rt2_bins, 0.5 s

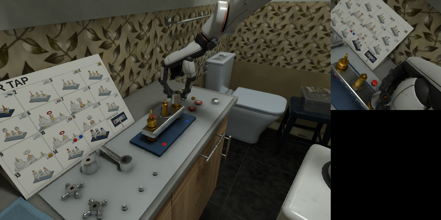R 618 18 135, 1 2 -100, 90 43 2, 32, tips 21 38 177, 34 92 179, 8 92 178, -15 61 79, -31 60 72. Base. Camera 192 515 453, 60 -61 -52, -72 -69 -2

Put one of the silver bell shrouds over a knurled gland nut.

0 128 129 123 128 128 128 222 128 128 128 128 128 128 128 128 128 128 128 128 128 128 128 128 128 128
